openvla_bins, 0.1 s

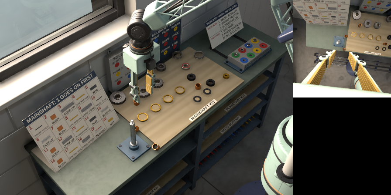R -15 -21 1575, 2 68 73, 73 -51 46, 60. Camera 1531, -2 -68 -74

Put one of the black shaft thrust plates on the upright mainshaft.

137 130 145 128 128 128 87
